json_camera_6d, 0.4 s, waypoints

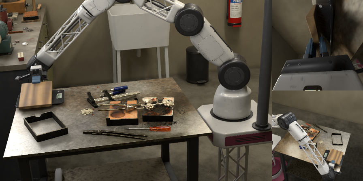R -486 -33 2017, 17 51 -84, 2 85 52, 15. Camera 752, -5 -93 -37
{"arm": {"position": [-0.486, -0.033, 2.017], "rotation": [-0.986, 0.102, -0.132, 0.018, 0.851, 0.524], "gripper": 0.015}}

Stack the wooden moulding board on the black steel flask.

{"arm": {"position": [-0.486, -0.053, 2.009], "rotation": [-0.986, 0.103, -0.131, 0.019, 0.851, 0.524], "gripper": 0.000}}
